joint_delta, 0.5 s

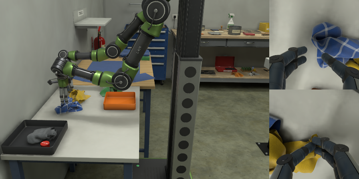R joints 4 34 53 34 -109 60, 630 -204 44, 0 0 -100, 50 -86 0, 0, tips 0 -6 145, 12 4 147, -12 5 147. L joints -9 19 85 38 -89 114, 589 69 93, 0 0 -100, 17 -99 0, 30, tips 0 24 146, 12 -23 147, -12 -23 147. Torso joints 668. Base. Camera 180 1397 686, 0 -93 -37, -100 -1 1

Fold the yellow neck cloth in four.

R503496517502486506501t500520489i500483492m500483491 L500500500500500500499t500500500i500500500m500500500 B500500500
